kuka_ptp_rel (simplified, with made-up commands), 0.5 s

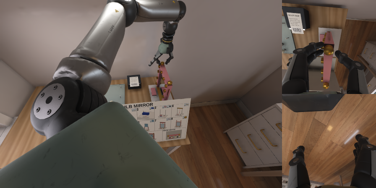R joints 10 25 -116 39 -2 -18 111, 92 -351 411, 0 -12 -99, 100 4 -1, 126, tips 0 -79 143, 23 77 145, 0 78 144, -23 78 145. L joints 111 39 -128 60 -76 26 -106, 636 429 1056, 0 0 -100, 82 -57 0, 32, tips 0 26 145, 23 -22 146, 0 -24 146, -23 -97 134. Torso joints 808. Base. Head 49 53. Camera 103 57 1527, 40 45 -80, 75 -66 0

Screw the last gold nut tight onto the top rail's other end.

R: PTP_REL {A1 0.18, A2 0.38, A3 -0.04, A4 0.79, A5 -0.01, A6 -0.38, A7 -0.03}
L: PTP_REL {A1 -1.84, A2 -1.63, A3 2.13, A4 -4.20, A5 -2.10, A6 -0.37, A7 59.58}
L: GRIP(31.9)
L: SET_ring({ring_x 0.0, ring_y -1.8, ring_z -1.0})
SET_torso({t1 -1.2})
